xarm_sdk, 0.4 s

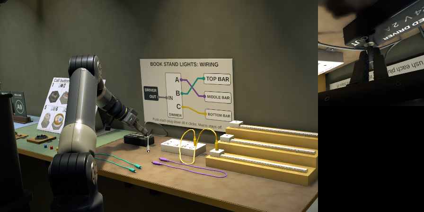R 649 273 61, 64 -29 -71, 42 91 0, 10. Base. Camera -545 -829 497, 75 63 -20, 63 -77 -7
arm.set_servo_cartesian([649.4, 273.0, 61.3, -180.0, 44.8, 155.3])
arm.set_gripper_position(79)
base.move(0.0, 0.0, 0.0)

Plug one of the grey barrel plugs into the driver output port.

arm.set_servo_cartesian([649.4, 272.8, 49.3, -179.9, 44.1, 155.4])
arm.set_gripper_position(1)
base.move(0.0, -0.1, 0.0)
